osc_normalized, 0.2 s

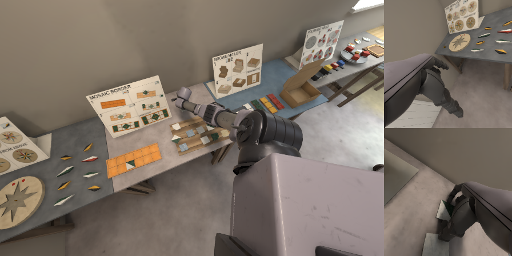R 400 -737 1, 0 0 -100, 45 -89 0, 29, tips 15 16 109, 24 77 110, 5 43 74, -11 40 66, -27 38 59. L 563 266 289, 0 0 -100, -100 0 0, 72, tips 15 12 123, 26 -105 125, 5 -44 74, -11 -40 66, -27 -38 60. Base. Head -78 61. Camera 173 -64 848, 10 -47 -88, -98 -20 0

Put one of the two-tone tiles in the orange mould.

[0.001, 0.000, -0.002, 0.000, 0.000, 0.000, 0.51, 0.000, 0.000, 0.000, -0.002, -0.022, -0.008, 0.000, 0.000, -0.006, 0.000, 0.000, 0.000, 0.000, 0.000, 0.000, 0.000, 0.000, 0.000, 0.000, 0.000, 0.000, -0.49, 0.000, 0.000, 0.000, 0.000, 0.000, 0.000, 0.000, 0.000, 0.000, 0.000, 0.000, 0.000, 0.000, 0.000, 0.000, 0.000, 0.000, 0.000, 0.000, 0.000]
